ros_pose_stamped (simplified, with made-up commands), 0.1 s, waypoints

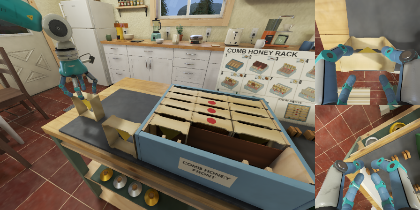R 316 -424 213, 2 -2 -100, 92 38 1, 22, tips 0 -18 123, 18 0 123, 0 18 123, -18 0 123. L 379 504 135, -1 0 -100, 79 -62 -1, 68, tips 0 41 123, 41 0 123, 0 -41 123, -41 0 123. Base. Head 28 34. Camera 154 42 358, 73 39 -56, 48 -88 0
right_pose: {position: {x: 0.3163, y: -0.4238, z: 0.2129}, orientation: {x: 0.556, y: 0.831, z: -0.003, w: 0.013}}
right_gripper: {position: 0.0222}
right_thumb: {thumb_x: 0.0000, thumb_y: -0.0177, thumb_z: 0.1232}
right_index: {index_x: 0.0180, index_y: 0.0000, index_z: 0.1229}
right_middle: {middle_x: 0.0000, middle_y: 0.0179, middle_z: 0.1232}
right_ring: {ring_x: -0.0180, ring_y: 0.0000, ring_z: 0.1235}
left_pose: {position: {x: 0.3789, y: 0.5045, z: 0.1347}, orientation: {x: -0.900, y: -0.437, z: 0.006, w: 0.000}}
left_gripper: {position: 0.0680}
left_thumb: {thumb_x: 0.0000, thumb_y: 0.0407, thumb_z: 0.1232}
left_index: {index_x: 0.0407, index_y: 0.0000, index_z: 0.1231}
left_middle: {middle_x: 0.0000, middle_y: -0.0407, middle_z: 0.1229}
left_ring: {ring_x: -0.0408, ring_y: 0.0000, ring_z: 0.1233}
base: {forward: 0.0000, left: 0.0000, turn_left: 0.000}
head: {pan: 0.496, tilt: 0.599}

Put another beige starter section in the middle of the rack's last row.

right_pose: {position: {x: 0.3165, y: -0.4234, z: 0.2129}, orientation: {x: 0.556, y: 0.831, z: -0.008, w: 0.014}}
right_gripper: {position: 0.0221}
right_thumb: {thumb_x: 0.0000, thumb_y: -0.0185, thumb_z: 0.1228}
right_index: {index_x: 0.0186, index_y: 0.0000, index_z: 0.1228}
right_middle: {middle_x: 0.0000, middle_y: 0.0178, middle_z: 0.1233}
left_pose: {position: {x: 0.3798, y: 0.5045, z: 0.1233}, orientation: {x: -0.901, y: -0.433, z: 0.002, w: 0.003}}
left_thumb: {thumb_x: 0.0000, thumb_y: 0.0409, thumb_z: 0.1232}
left_index: {index_x: 0.0406, index_y: 0.0000, index_z: 0.1231}
left_middle: {middle_x: 0.0000, middle_y: -0.0414, middle_z: 0.1230}
left_ring: {ring_x: -0.0406, ring_y: 0.0000, ring_z: 0.1233}
base: {forward: 0.0007, left: 0.0000, turn_left: 0.000}
head: {pan: 0.507, tilt: 0.599}
